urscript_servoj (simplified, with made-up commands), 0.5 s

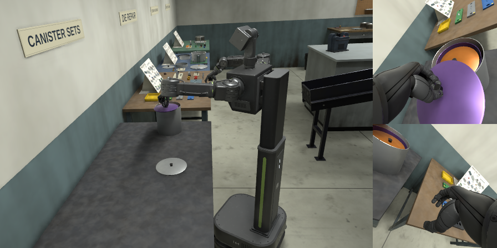R joints 104 79 -106 104 84 -50 13, 525 -376 274, 0 0 -100, 97 25 0, 44, tips 13 11 104, 20 68 105, 5 67 105, -8 34 55, -18 33 50. L joints 98 37 -106 96 65 -54 55, 601 110 247, -1 1 -100, -97 26 2, 7, tips 13 -27 104, 20 -48 106, 4 -45 106, -8 -35 47, -18 -35 43. Torso joints 775. Base. Camera -556 1473 908, 54 -74 -41, -82 -57 -5
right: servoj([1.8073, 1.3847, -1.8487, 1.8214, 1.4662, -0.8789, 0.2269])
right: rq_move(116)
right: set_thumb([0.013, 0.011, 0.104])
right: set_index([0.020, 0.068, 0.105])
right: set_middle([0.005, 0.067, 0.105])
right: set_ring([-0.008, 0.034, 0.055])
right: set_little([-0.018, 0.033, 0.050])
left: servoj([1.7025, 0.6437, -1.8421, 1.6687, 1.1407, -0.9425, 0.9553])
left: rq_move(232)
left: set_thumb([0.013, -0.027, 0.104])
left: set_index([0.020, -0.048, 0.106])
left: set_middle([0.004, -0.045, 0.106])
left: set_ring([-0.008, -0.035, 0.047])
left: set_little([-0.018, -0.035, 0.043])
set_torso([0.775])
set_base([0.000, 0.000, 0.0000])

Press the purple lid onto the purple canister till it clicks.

right: servoj([1.8032, 1.3870, -1.8518, 1.8256, 1.4610, -0.8715, 0.2304])
right: set_ring([-0.009, 0.034, 0.055])
left: servoj([1.6114, 0.2413, -1.7957, 1.1064, 1.2592, -0.8890, 0.7793])
left: rq_move(255)
left: set_thumb([0.013, -0.039, 0.100])
left: set_index([0.018, -0.040, 0.103])
left: set_middle([0.005, -0.041, 0.103])
set_torso([0.778])
set_base([0.000, 0.000, -0.0001])
